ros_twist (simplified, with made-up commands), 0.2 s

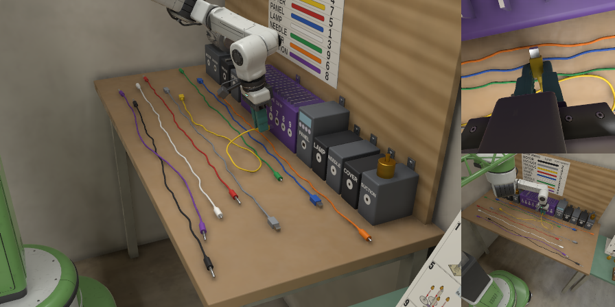R 693 -100 903, 19 0 -98, 1 -100 0, 16. Base. Camera 121 -1336 1553, 32 82 -48, 93 -37 -2

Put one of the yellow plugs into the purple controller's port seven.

twist: {linear: {x: 0.045, y: 0.071, z: -0.002}, angular: {x: 0.00, y: 0.00, z: 0.00}}
gripper: {position: 0.000}
cmd_vel: {linear: {x: 0.000, y: 0.000}, angular: {z: 0.00}}
